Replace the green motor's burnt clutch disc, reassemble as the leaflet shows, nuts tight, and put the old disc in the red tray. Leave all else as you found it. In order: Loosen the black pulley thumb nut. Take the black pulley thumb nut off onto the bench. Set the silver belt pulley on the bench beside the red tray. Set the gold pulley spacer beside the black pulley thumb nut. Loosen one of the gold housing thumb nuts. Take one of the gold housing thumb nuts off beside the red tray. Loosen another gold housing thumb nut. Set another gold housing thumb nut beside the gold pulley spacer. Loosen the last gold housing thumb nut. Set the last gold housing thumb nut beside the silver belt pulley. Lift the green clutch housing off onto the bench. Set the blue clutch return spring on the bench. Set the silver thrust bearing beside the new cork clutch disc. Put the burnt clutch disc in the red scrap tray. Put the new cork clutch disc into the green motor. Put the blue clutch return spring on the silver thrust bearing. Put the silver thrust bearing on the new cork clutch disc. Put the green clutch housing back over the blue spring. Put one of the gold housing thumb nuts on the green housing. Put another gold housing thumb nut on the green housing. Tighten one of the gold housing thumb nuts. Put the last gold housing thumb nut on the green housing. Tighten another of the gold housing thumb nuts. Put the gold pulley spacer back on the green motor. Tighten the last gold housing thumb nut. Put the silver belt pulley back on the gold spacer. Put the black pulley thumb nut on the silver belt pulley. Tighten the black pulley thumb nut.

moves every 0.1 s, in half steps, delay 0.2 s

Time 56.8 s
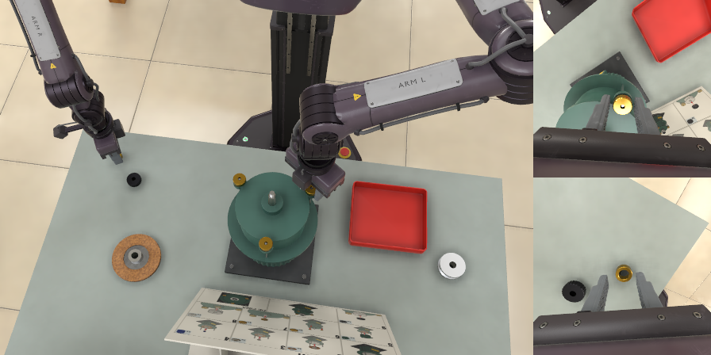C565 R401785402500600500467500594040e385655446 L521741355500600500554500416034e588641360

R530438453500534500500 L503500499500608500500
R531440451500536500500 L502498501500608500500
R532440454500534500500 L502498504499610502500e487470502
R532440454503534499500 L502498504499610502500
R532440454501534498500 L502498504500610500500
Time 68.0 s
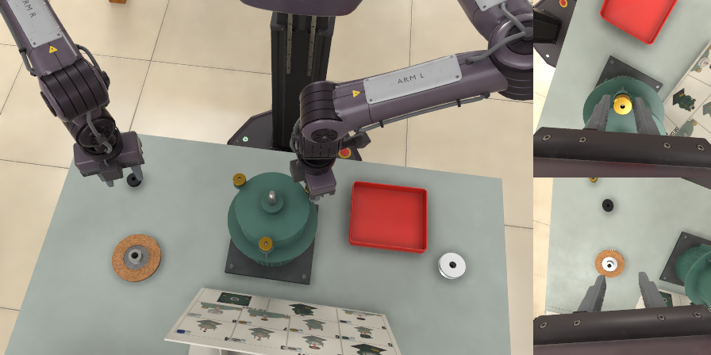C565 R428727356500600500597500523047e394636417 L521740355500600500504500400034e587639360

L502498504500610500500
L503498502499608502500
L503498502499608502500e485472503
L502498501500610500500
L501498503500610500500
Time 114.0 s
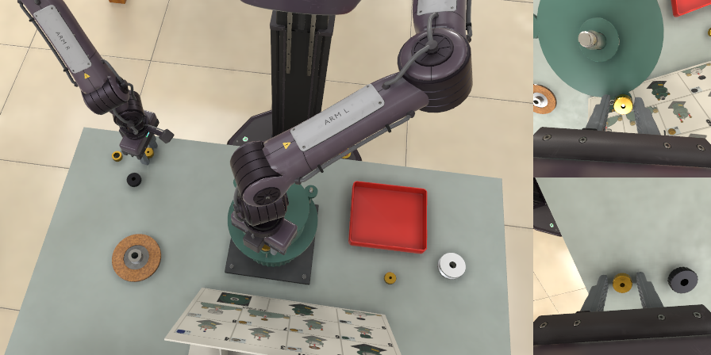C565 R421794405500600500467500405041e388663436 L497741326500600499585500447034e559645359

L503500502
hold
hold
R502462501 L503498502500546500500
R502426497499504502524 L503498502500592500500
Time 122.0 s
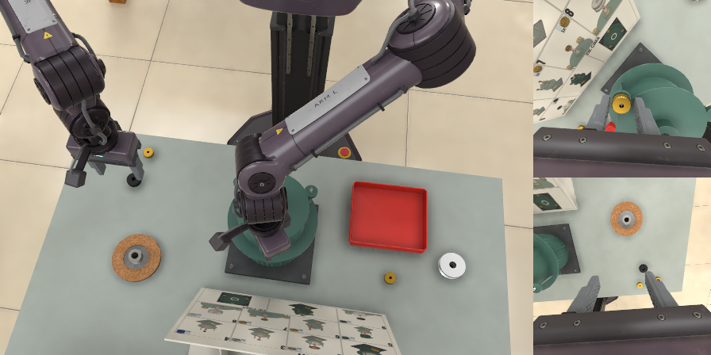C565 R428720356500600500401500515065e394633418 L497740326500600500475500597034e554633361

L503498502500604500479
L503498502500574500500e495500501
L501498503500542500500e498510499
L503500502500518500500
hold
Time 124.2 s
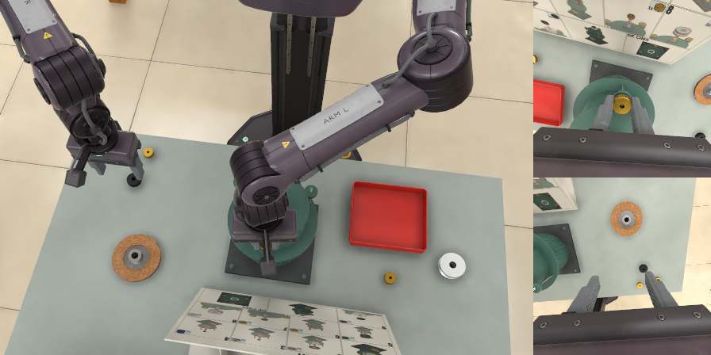C565 R428720356500600500401500515065e393634418 L497740326501600500402501479024e559644359

L502500504499390502500e495502501
L502500504499392502500e496500500
L502500504499390502500e496502500
L502498504499390502500e496500502
L502498504499390502500e497506501
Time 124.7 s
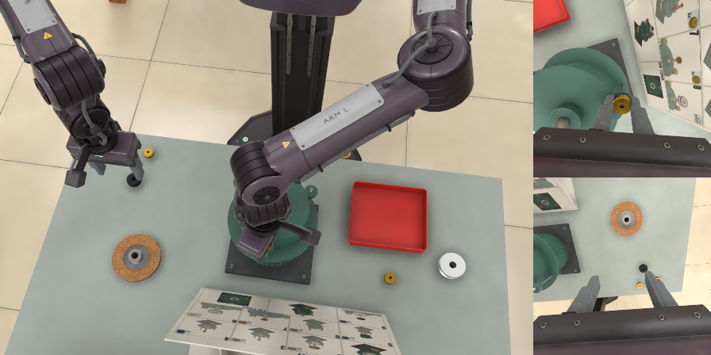C565 R428720356500600500401500515065e393633418 L497740326500600500469500405024e559644359

Re503506495 L502498504500390500500e492508502
L502498504500390500500e491500499
L502500504499396502515
L502500504500426500510e492502498
L502500504500466500500
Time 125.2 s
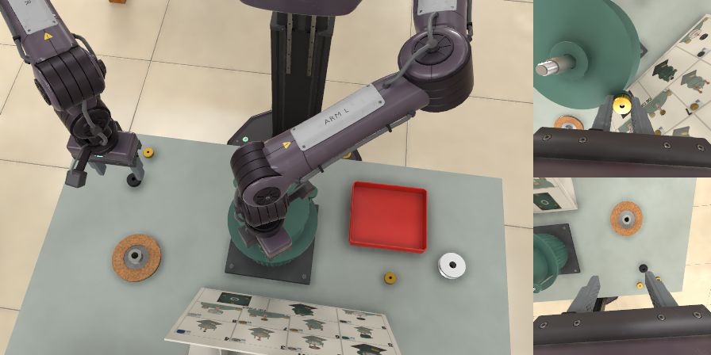C565 R428720356500600500401500515065e393633418 L497740326500600500567500425024e559645359

L502500504500530500500e487484502
L502500504500584500500
L502496501498606499500
L502496501500610500500
L502496501500608500500
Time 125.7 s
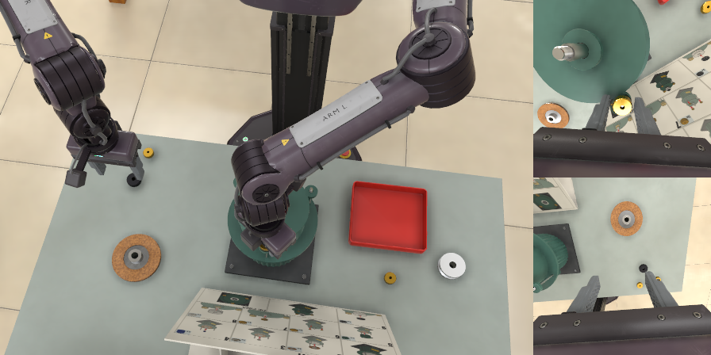C565 R428720356500600500401500515065e393633418 L497740326501600500544500410034e557640360

L503498502500608500500
L503500502500610500500
L503498502500610500500
L502496504500608500500e494492503
L502498504500608500500e497502501
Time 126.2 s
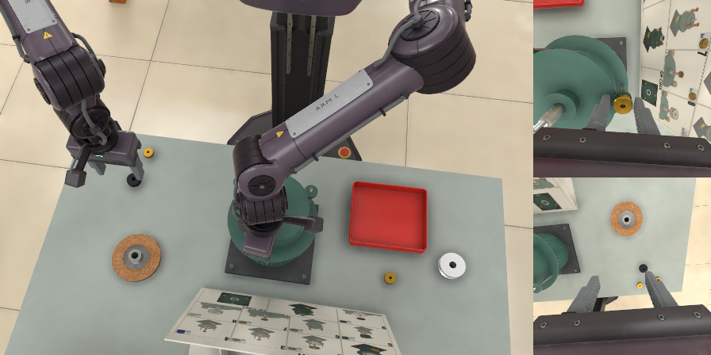C565 R428720356500600500401500515065e393633418 L497740326501600500444500417034e554633361

L503500502500610500500e496506500
L503498499500610500500e496506500
L503498502500608500500e496508500
L502500504500608500500e495502501
L502498504500610500500e495500501
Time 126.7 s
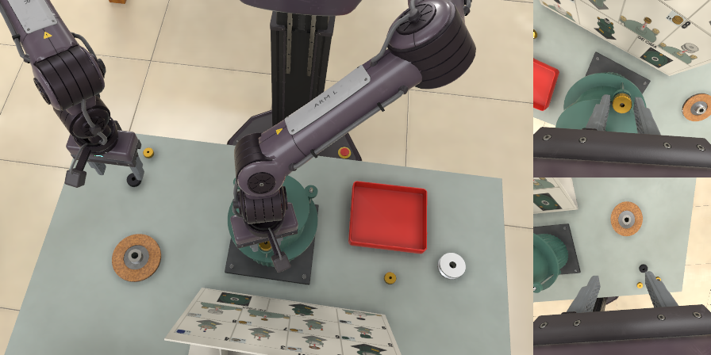C565 R428720356500600500401500515065e394633418 L497740326500600500400500496034e554634361

L503498502500610500500e496506500
L503498502500608500500e496508500
L503498502500610500500e493506500
L502498501500610500500e492500502
L502498501500610500500e493504500
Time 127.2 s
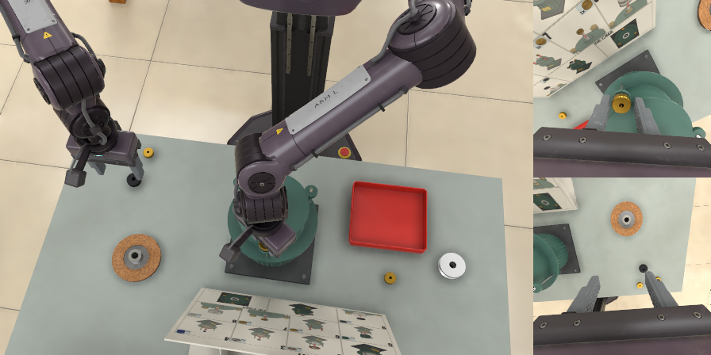C565 R428720356500600500401500515065e393633418 L497740326500600500446501584034e554633361

L503498502500608500500e496506500
L503500502500608500500e493506500
L503500502500610500500e496508500
L502498504500610500500
L503498502500608500500
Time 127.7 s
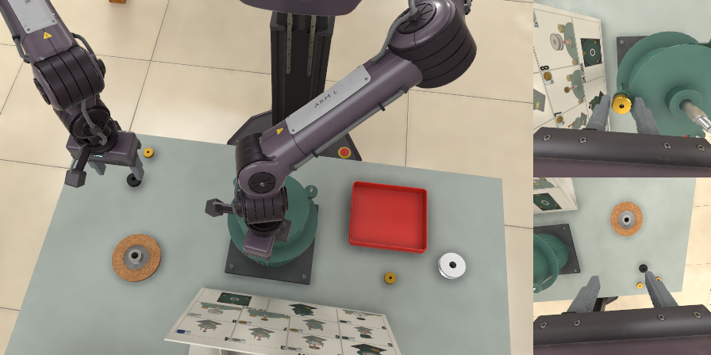C565 R428720356500600500401500515065e393633418 L497740326500600499547500589034e554633361

L501498503500604500479
L502498504500570500500
L502498504500524500500
L503498502500464500500
L503498502500414500500
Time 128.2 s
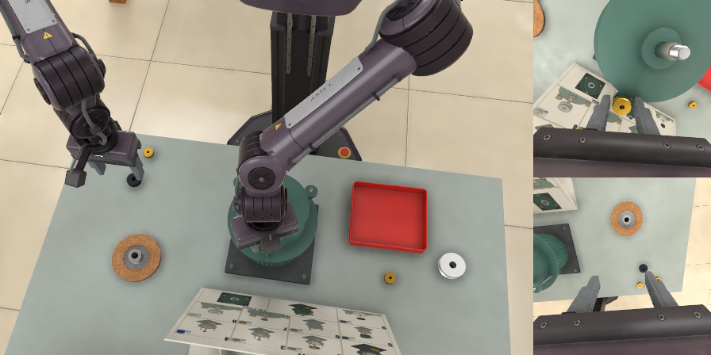C565 R428720356500600500401500515065e393633418 L497740326500600500597500525025e551628363

L503498502500392500500
L503498502500390500500
L503498502499390502500
L505498503499390502500
L505498503499392502500
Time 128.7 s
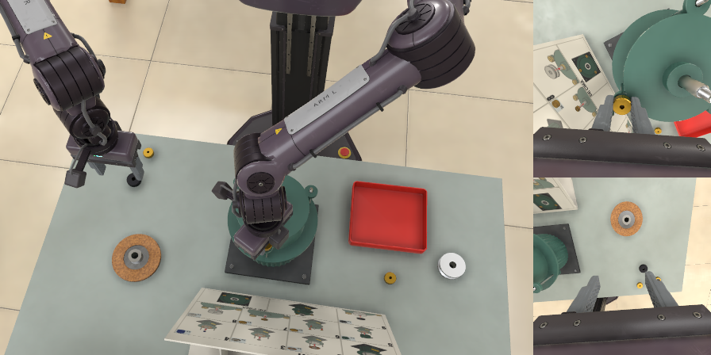C565 R428720356500600500401500515065e393633418 L497740326500600500536500593024e555636360

L505498503499392502500
L504498505500390500500
L504498505500390500500
L504498505499390502500e501516498
L504498505500390500500e493506500
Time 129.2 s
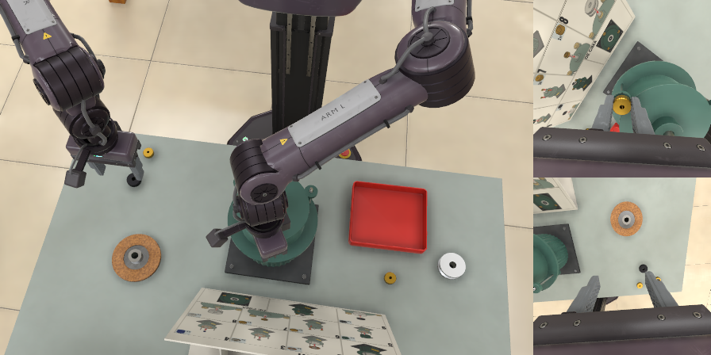C565 R428720356500600500401500515065e393633418 L497740326500600500446500584024e558644359

L503498506500392500500e492502498
L503498506500392500500e492502498
L503498506500392500500e492502498
L503498506500390500500e492502498
L503498506500390500500e492502498
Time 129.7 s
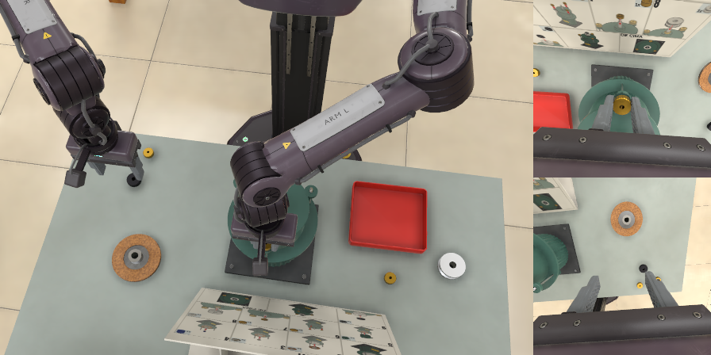C565 R428720356500600500401500515065e393633418 L497740325500600500400500495024e559644359

L501498505500392500500e491504499
L501498505500392500500e491504499
L501498505499392502500e496502500
L501498505499390502500e496500500
Re504504493 L500498504500390500500e488502500
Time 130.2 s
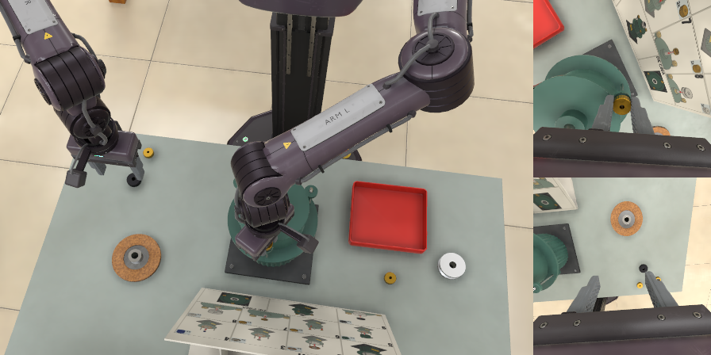C565 R429720356500600500401500515065e393633418 L498740326500600500455500411024e559645359

L500498504500390500500e489502498
L500498504499392502500e496502500
Re504502493 L501498503500392500500e491502499
L501498503500396500514e491502499
L501498503497430501510
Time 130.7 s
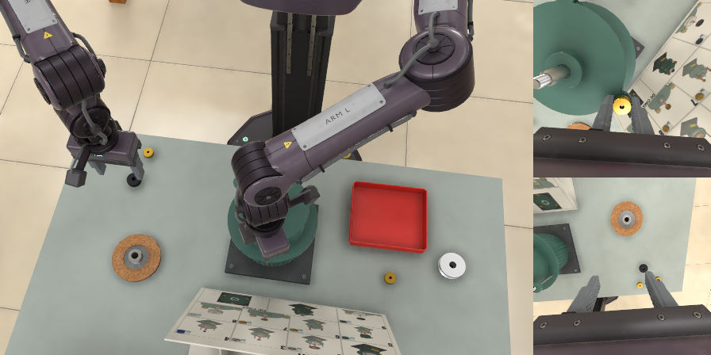C565 R429720356500600500401500515065e393633418 L498740326500600500563500422024e559644359

L501498503498468499500
L502498501500490500500
L503498502
hold
hold
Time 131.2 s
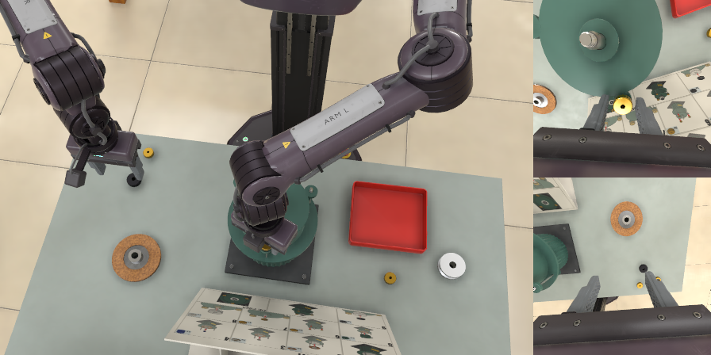C565 R428720356500600500401500515065e393633418 L497740326500600500585500448034e559645359

hold
hold
L502498501500546500500
L502498501500594500500e485476503
L502498504500608500500
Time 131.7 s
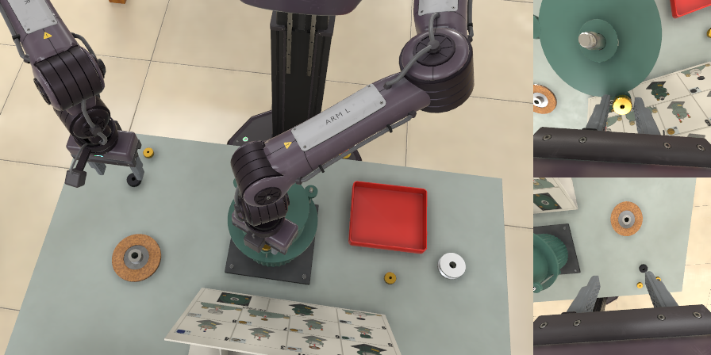C565 R428720356500600500401500515065e393633418 L497740326500600500570500428034e559644359

L502498504500610500500
L502498504500610500500e483470506
L503498502500608500500
L503498502500608500500
L503498502500610500500
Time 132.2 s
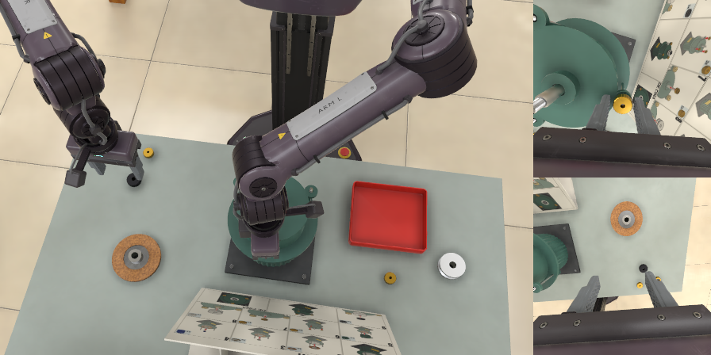C565 R428720356500600500401500515065e393633418 L497740326500600500483500401034e555636360

L502498504500610500500e492498502
L502498504500608500500e498510499
L503500502500608500500e497502501
L503498502500610500500e495500501
L503498502500610500500e493506500
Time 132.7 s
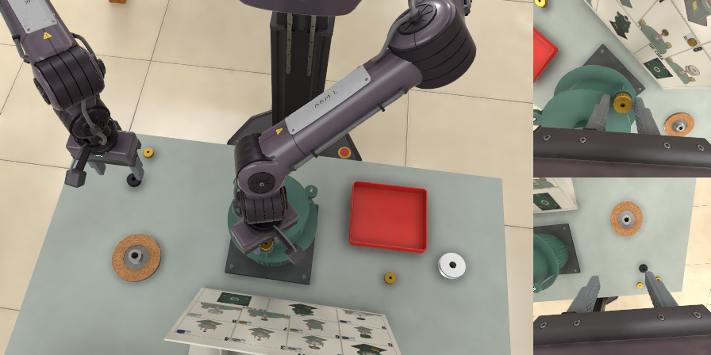C565 R428720356500600500401500515065e393633418 L497740326500600500406500465034e554633361

L502498501500608500500e496508500
L502498501500608500500e493506500
L503500502500610500500e497502501
L503500502500610500500e495502501
L503498502500610500500e496506500
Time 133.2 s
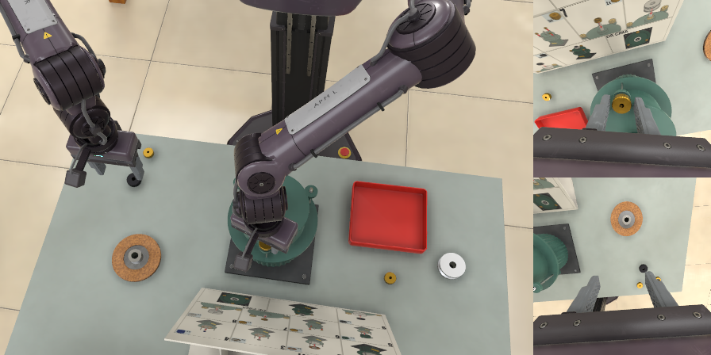C565 R428720356500600500401500515065e393633418 L497740326500600500423500564034e554633361

L502498504500608500500e496506500
L503498502500608500500e497502501
L503498502500610500500e493506500
L503498502500610500500e496506500
L502500504500610500500e489498503
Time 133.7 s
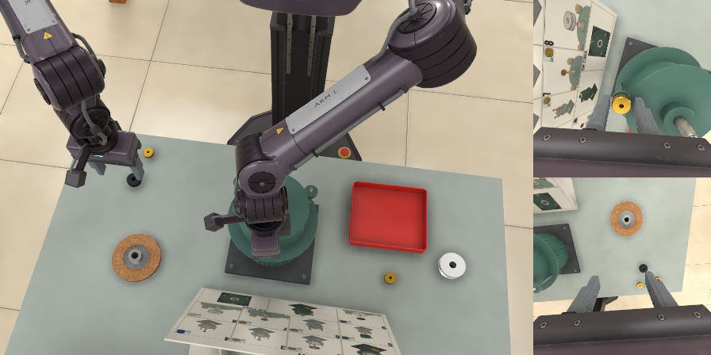C565 R428720356500600500401500515065e393633418 L497740326500600500527500596034e554633361

L502498504500610500500
L501496503500608500500
L502498501500602500479
L503500502500568500500
L503498502500524500500
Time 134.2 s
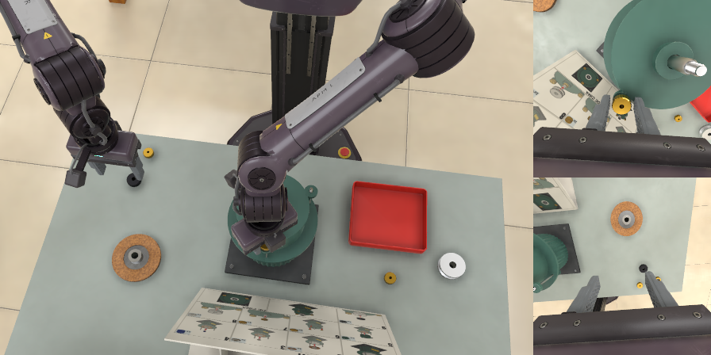C565 R428720356500600500401500515065e393633418 L497740326500600500593500536034e551628363

L503498502500464500500
L503498502500414500500
L503498502500394500500
L503498502499390502500
L503498502499390502500
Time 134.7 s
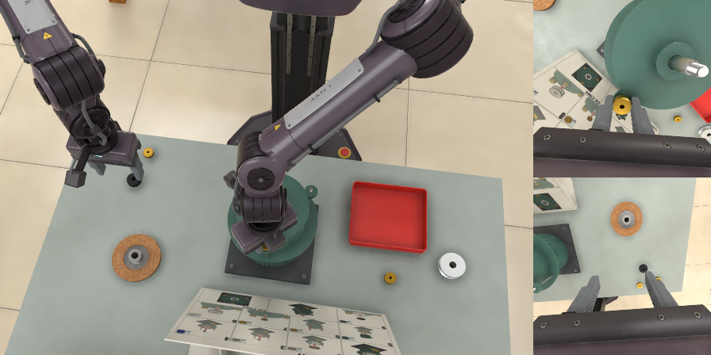C565 R428720356500600500401500515065e393633418 L497740326501600500571500570024e553631362

L503498502500390500500
L502498504499390502500
L504498505499390502500
L504498505500392500500
L504498505500392500500
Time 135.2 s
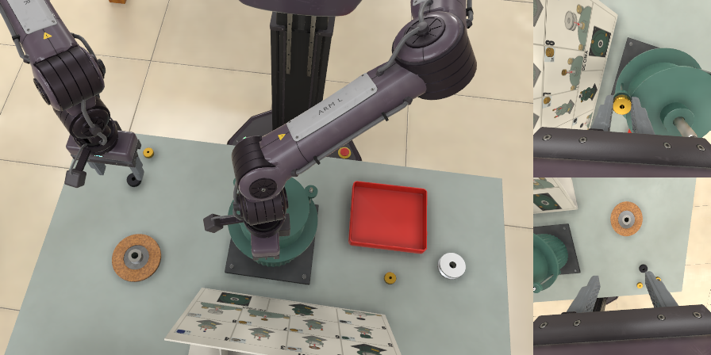C565 R428720356500600500401500515065e393633418 L497740326500600500474500597024e557640360

L504498505500390500500e499524497
L504498505500390500500e495514501
L504498505500390500500e493506500
L504498505500392500500e492502502
L503498506500392500500e493504500
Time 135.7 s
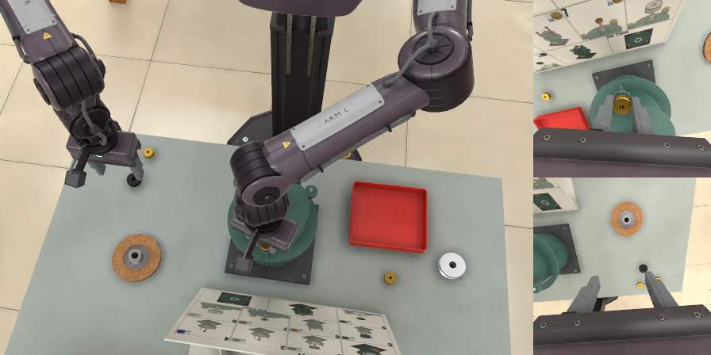C565 R428720356500600500401500515065e393633418 L497740326500600500403500525024e559644359

L503498506500390500500e493504500
L501498505500392500500e488496500
L501498505500392500500
L501498505500390500500e492504498
L501498505500390500500e490496501
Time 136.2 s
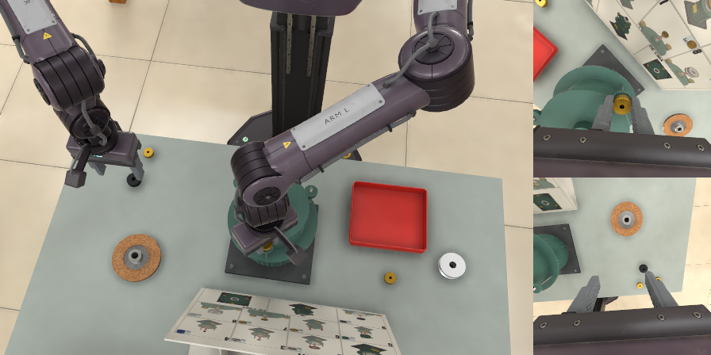C565 R428720356500600500401500515065e393633418 L497740326500600500437500422024e559645359

L501496505500392500500e493502500
L502496504498392499500e494502499
L502496504499390502500e493498500
Re504498493 L501494503499390502500e493504500
L502496504500390500500e491500499
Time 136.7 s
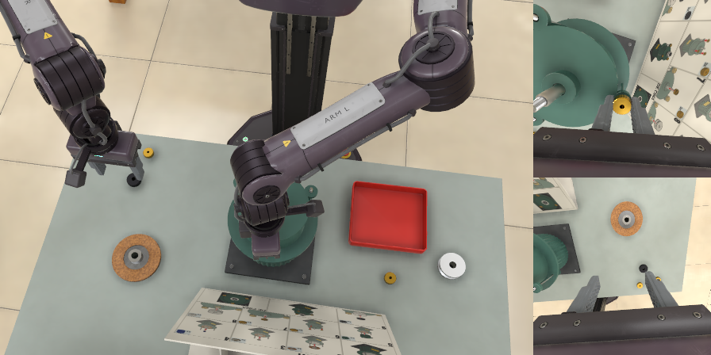C565 R428720356500600500401500515065e393633418 L497739326500600500526499403024e559644359

L502498504500400500500e494500499
L501494503499438502500
L503496502500478500500
hold
hold
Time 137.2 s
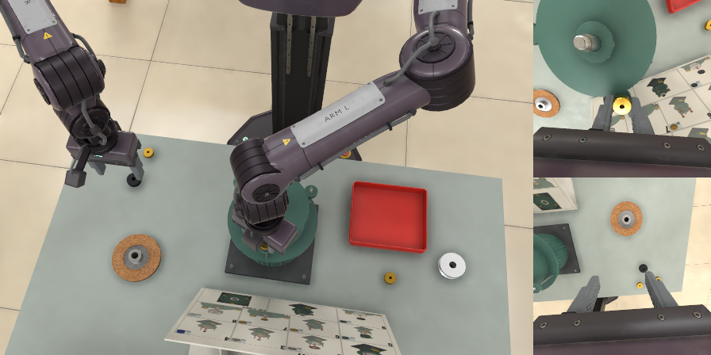C565 R428720356500600500401500515065e393633418 L497739326501600500582499443024e559644359

R536498498e518482473 L515472506500504500500
R570498495e534466455 L531448511499508502500e531456499
R593496492e545468443 L566460518502518501500e561450499
R602498493e548482438 L597488524502526501500e581470504
R605498492e553492438 L607508528500530500500e592486505
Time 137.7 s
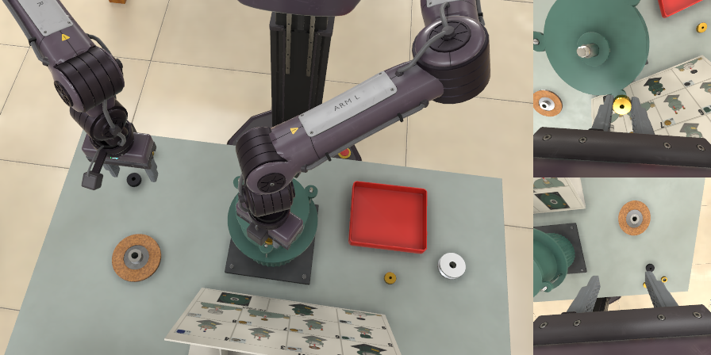C565 R443720354500600500401500515065e399628411 L507732328500600500576500435024e567636359

R603498491 L604520529500532500500e586494511
R601500490 L598532527500532500500e578510513
R600500492e571490442 L591544526500532500500e574520516
R600498492e580482447 L591550526501532498500
R601496490e581488453 L591550526501530498500
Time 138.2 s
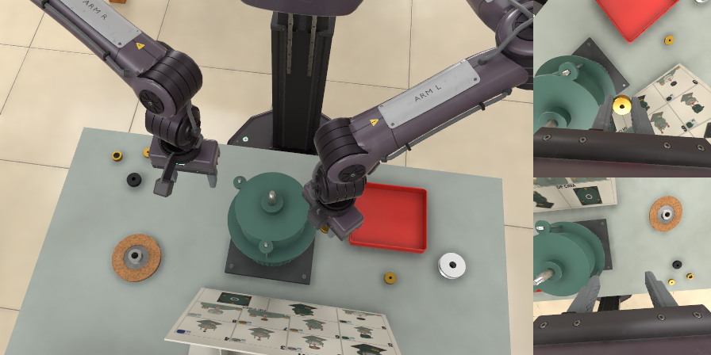C565 R469720351500600500401500515065e415626395 L532739334500600500555500417024e593636362

R602498493 L590550525500530500500
R599500493 L589552527500530500500e566528530
R586500492 L589552527500532500500e573546538
R569498494 L590550525500532500500e570548543
R538498499e529508489 L590550525498530499500e560538544
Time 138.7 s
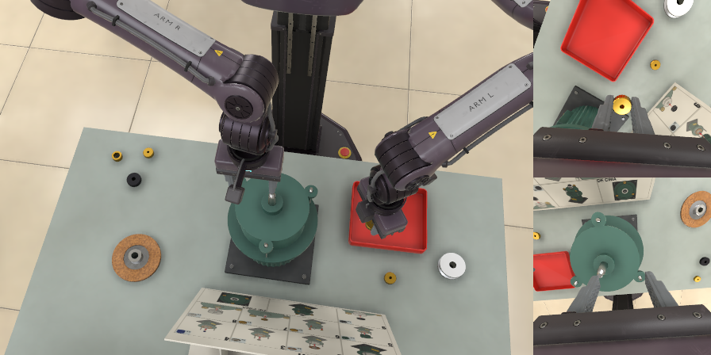C565 R496720348500600500401500515065e436625383 L557754341500600500528500404024e612643370

Re512502495 L585550525498530499500e552534547
L584550526498532499500e545528545
L586550527500532500500e542530548
L590550525500530500500e535524544
L590552525500530500500e530518541
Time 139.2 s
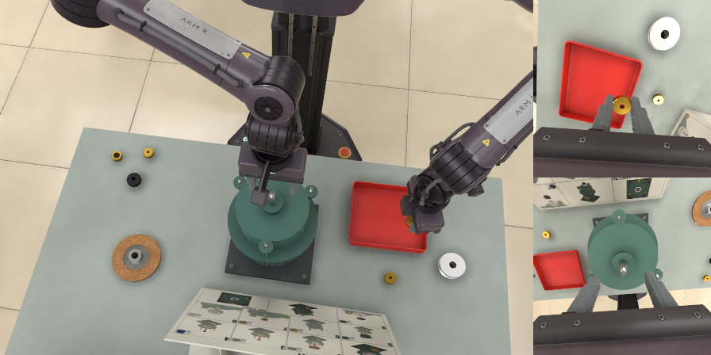C565 R501720347500600500401500515065e440625382 L582769347500600500499500400024e627652384

L590550525500532500500e522518534
L585550525498530499500e515514525
L566552518498524499500e507520516
L546550513500518500500e499528506
L523530509500510500500e495518497
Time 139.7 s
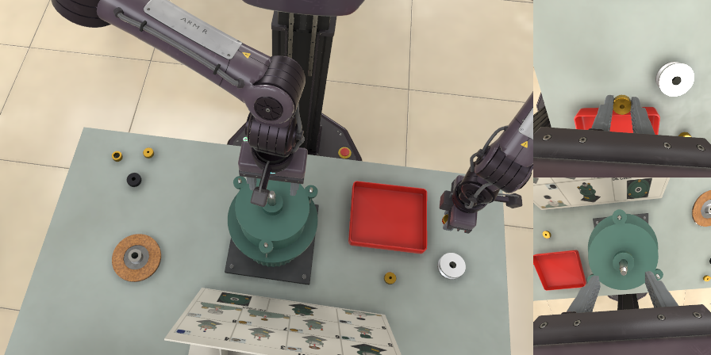C565 R501720347500600500401500515065e440625382 L605784353500600500472500404024e633657393

hold
hold
hold
hold
hold
R498500503 L496498502
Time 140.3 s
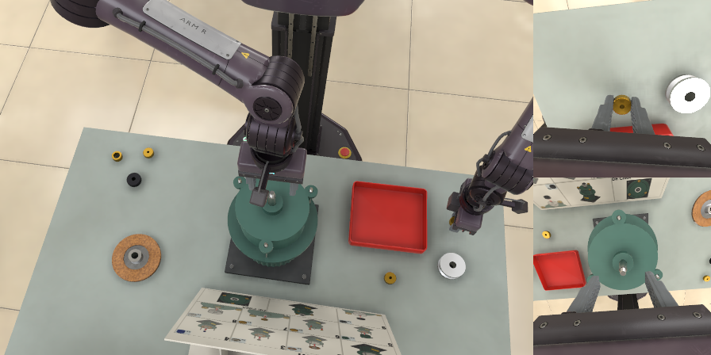C565 R501720347500600500401500515065e440625382 L608788354500600500468500405024e633659393

R495500504 L495498501
hold
hold
hold
R499522502 L501508503
R499548502 L501520503
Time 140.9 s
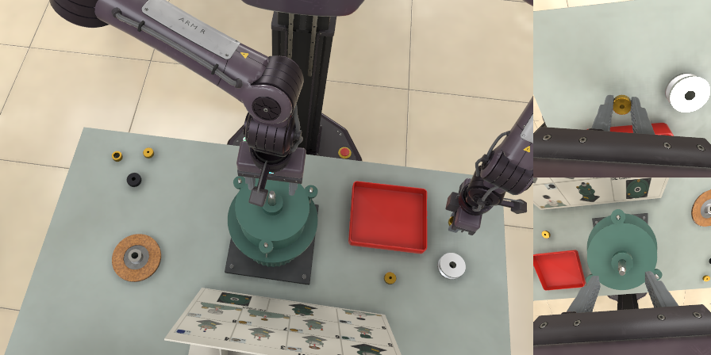C565 R501720347500600500401500515065e440625382 L608788353500600500468500405024e633659393

R498564503 L500524500
R496568502 L501520498498500499517
R498562503 L501512503
R498550503498500499466 L498504503
R498528503
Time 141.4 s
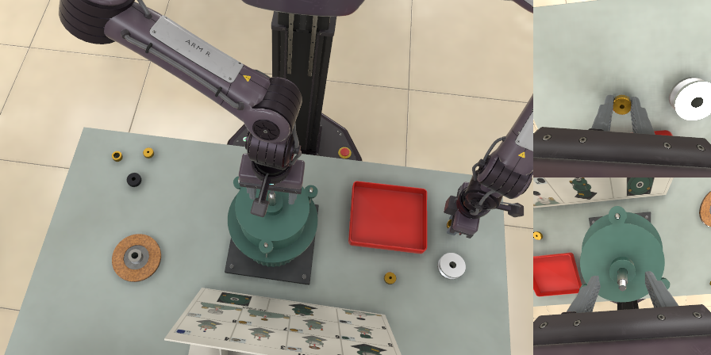C565 R501737347500600501401500515065e442635380 L608794353500600500468500405024e631662391

R498510503500500500500 L499498502
hold
hold
hold
hold
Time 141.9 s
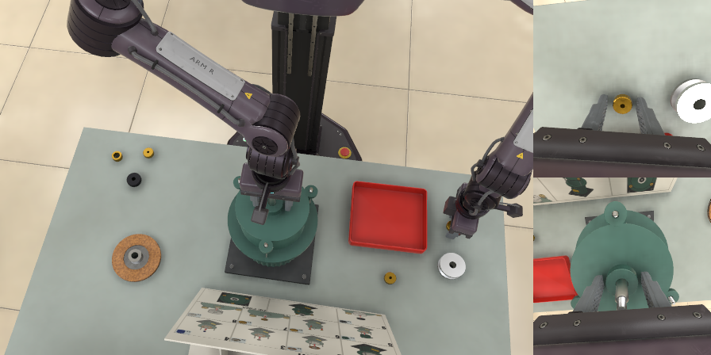C565 R501741347500600500401500515043e442637379 L608794353500600500468500405041e630662391

hold
hold
R499468502 L496462502
R499434502 L489428503500504500504
R501410503e494448510 L465418500498514496500
R500406504e497444512 L438426503496524491500
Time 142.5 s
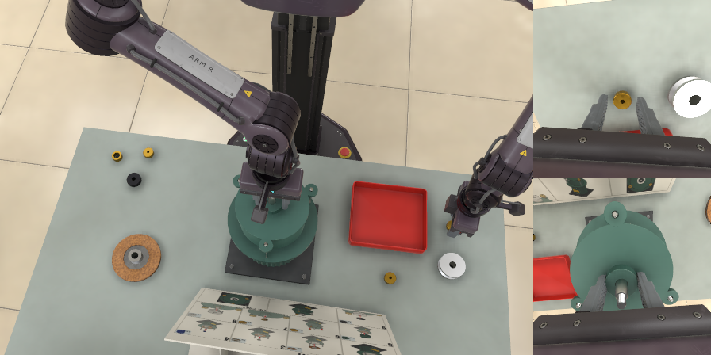C565 R501735347500600501401500515043e441634380 L607786353500600500466500406041e634658394

R499404502e498444515 L420430497495530488500
R499400502e504432521 L417434495495534488500
R497400501e507430523 L415436494494534490500
R495408504e506430529 L416436497493532489500
R471428518e482444534 L415436499492532490500
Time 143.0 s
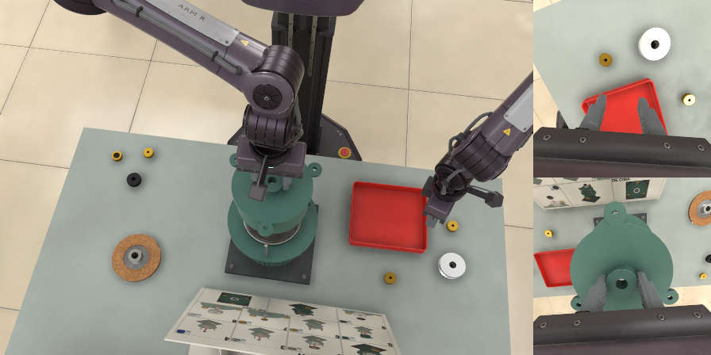C565 R501710347500600501401500515043e440617385 L587767352509599493442500419045e631654390

R441448530e451466536 L413436498492534490500
R416472541e428486539 L411434497492534490500
R404488545e419496543 L411434494491532492500
R400498548e421502548 L412436495491532492500e436474444
R404502548e425506553 L414436496490532494500e422452443
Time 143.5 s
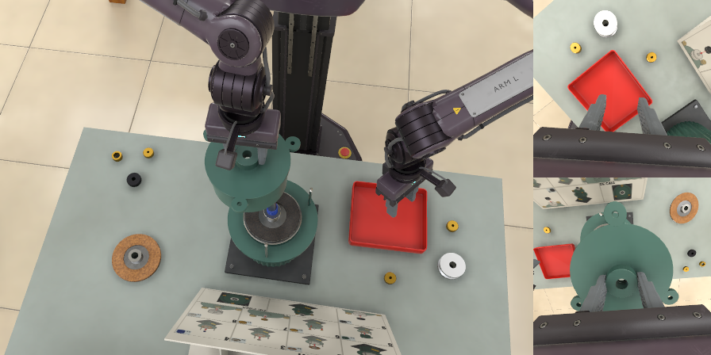C565 R484699355500600500401500515043e425609397 L564750350513597481419500441045e619650376

R410516547e428516551 L416436497490532494500e412430448
R415530545e435524548 L416436497488534493500e405420456
R426552540e446534536 L414438496489534496500e405420472
R440570532e456550523 L411440494489532496500e412430481
R456584523e470554503 L408446495488532497500e417448491
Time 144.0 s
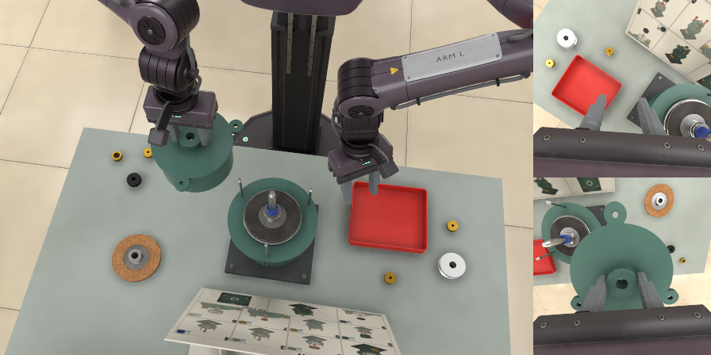C565 R460708367500600500401500515043e405614411 L540732349510594467405500470045e596631364

R472592516e484550491 L405454495488534497500e414450496
R481594512e489558484 L404464494488534500500e417458502
R486596512e487574487 L404472494488534500500
R487596511e490582489 L405480495488532500500
R485596510e492572493 L410488498489528503500
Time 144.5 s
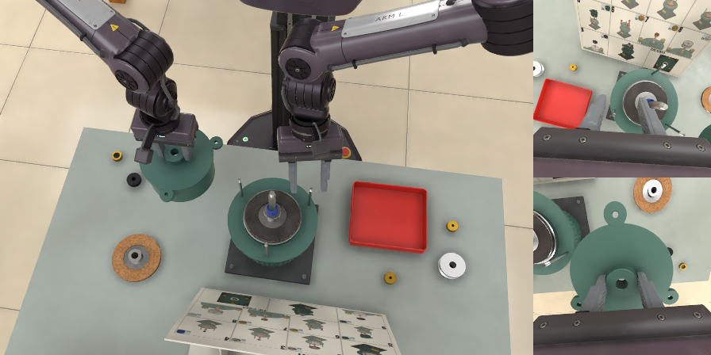C565 R451735371500600500401500515043e399632410 L513721347500589455400501502045e573619363

R487596511e497572494 L446494501492516502500
R487596511e499566497
R493584508
R497568505
R501536503
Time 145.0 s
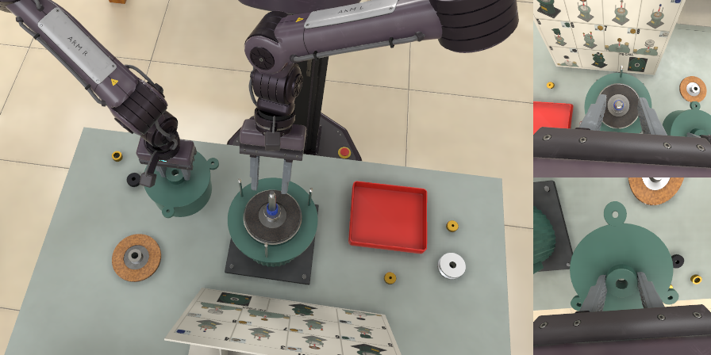C565 R446764373500600501401500515043e398650409 L500719346493586450401501515045e564619364

hold
hold
hold
hold
hold
